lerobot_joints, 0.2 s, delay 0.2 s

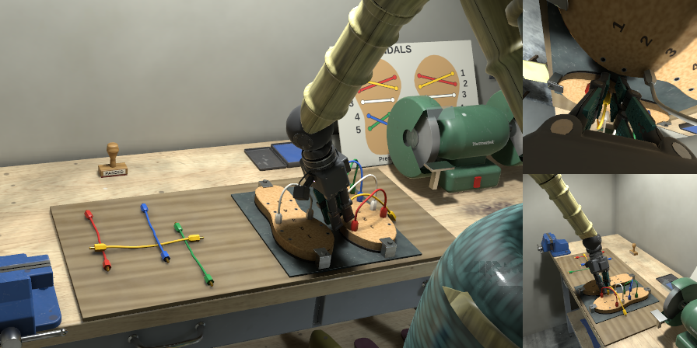R joints 141 -1 -4 111 -37 -38 126, 685 -345 912, -5 -42 -91, 99 -13 0, 13. Torso joints 588. Camera -191 627 1652, 67 -58 -46, -62 -78 8
{"j1.pos": 141.1, "j2.pos": -0.9, "j3.pos": -3.7, "j4.pos": 111.0, "j5.pos": -37.3, "j6.pos": -38.3, "j7.pos": 126.1, "grip.pos": 11, "t1.pos": 588.1}

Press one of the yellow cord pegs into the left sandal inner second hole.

{"j1.pos": 140.2, "j2.pos": -0.8, "j3.pos": -3.8, "j4.pos": 110.9, "j5.pos": -37.2, "j6.pos": -37.5, "j7.pos": 126.2, "grip.pos": 0, "t1.pos": 587.8}
